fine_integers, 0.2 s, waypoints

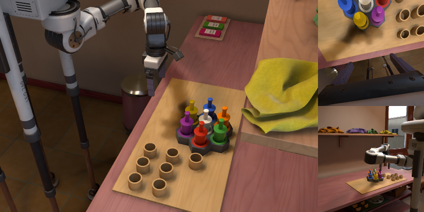R 568 12 186, 2 0 -100, 0 -100 0, 106. Base. Camera 895 -938 888, -25 74 -62, 95 32 0
56837,1196,18604,-31398,-67,-250,10583,0,0,0

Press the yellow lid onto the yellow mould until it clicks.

54283,975,18605,-31420,-76,-156,11000,-7,2,0
